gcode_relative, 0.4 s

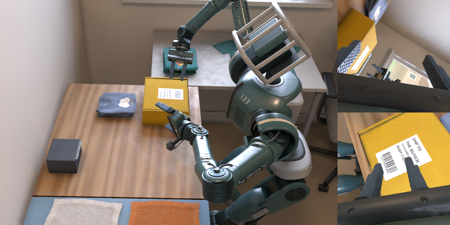R 352 -303 148, 18 72 -67, 97 -25 -1, 39. L 410 5 186, 59 -78 -21, 33 0 94, 108. Base. Camera 432 1168 1220, -3 -75 -66, -100 1 3

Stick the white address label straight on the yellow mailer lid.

T1 G91 G1 X18.7 Y-36.5 Z25.8 A0.9 B-0.5 C0.0 S96.9
